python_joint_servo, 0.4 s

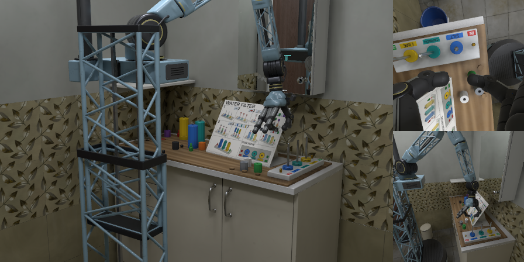R joints 34 52 5 111 -45 21 -149, 556 -343 1066, -7 -17 -98, -95 32 1, 30, tips 0 -28 158, 30 124 158, 0 25 160, -30 124 158. Torso joints 853. Base. Camera -1349 -1188 1493, 81 55 -20, 56 -83 0
arm.servo_j([0.588, 0.908, 0.084, 1.946, -0.791, 0.359, -2.601])
arm.gripper.move(0.030)
arm.move_thumb(0.000, -0.028, 0.158)
arm.move_index(0.030, 0.124, 0.158)
arm.move_middle(0.000, 0.025, 0.160)
arm.move_ring(-0.030, 0.124, 0.158)
torso.move(0.853)
base.move(0.000, 0.000, 0.000)

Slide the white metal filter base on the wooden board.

arm.servo_j([0.566, 0.925, 0.037, 1.948, -0.891, 0.306, -2.664])
arm.move_index(0.030, 0.125, 0.157)
arm.move_ring(-0.030, 0.126, 0.157)
